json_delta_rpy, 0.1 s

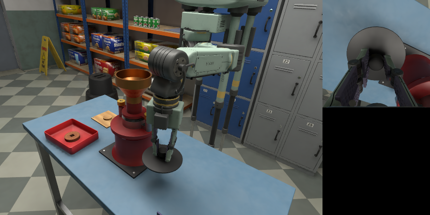R 819 269 141, 0 0 -100, 40 -92 0, 26. Camera 1177 531 512, -70 -54 -47, -63 78 5

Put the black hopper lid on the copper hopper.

{"arm": {"position": {"x": -1.7, "y": -4.1, "z": 23.2}, "rotation": {"roll": 0.0, "pitch": 0.0, "yaw": -1.4}, "grip": 0.00}}
